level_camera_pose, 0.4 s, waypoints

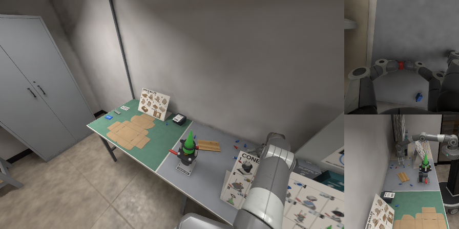R 707 897 516, -1 100 1, -95 -1 31, 9, tips 0 -19 158, 30 112 167, 0 14 160, -30 111 167. Base. Camera 905, 0 62 79, 100 0 0
R677724379499600501405499531009t500500500i500500500m500500500r500500500 B500500500

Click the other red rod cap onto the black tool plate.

R677723379500600500405500531000t500505498i500490507m500491496r500490507 B500500499
